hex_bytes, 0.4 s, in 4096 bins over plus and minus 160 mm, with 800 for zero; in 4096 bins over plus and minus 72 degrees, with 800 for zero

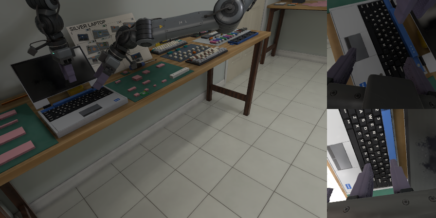R -407 319 761, 1 100 0, -69 0 72, 34. L -293 334 746, -69 71 -17, -24 0 97, 94. Base. Camera 446, -5 55 83, 100 8 0

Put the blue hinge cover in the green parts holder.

80180095E800800800A3D7087FD8FA800800800000800800800
